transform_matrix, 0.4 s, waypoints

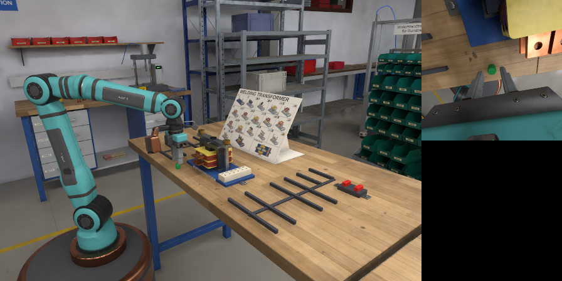R 300 -349 40, 0 0 -100, -21 -98 0, 36. Base. Camera -443 -1233 495, 70 65 -31, 67 -74 -3
matrix: 0.977 -0.215 -0.002 0.300 -0.215 -0.977 -0.002 -0.349 -0.001 0.002 -1.000 0.040; gripper: 0.036
base: 0.000 0.000 0.000

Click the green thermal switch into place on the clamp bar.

matrix: 0.977 -0.215 -0.002 0.299 -0.215 -0.977 -0.002 -0.350 -0.001 0.002 -1.000 0.020
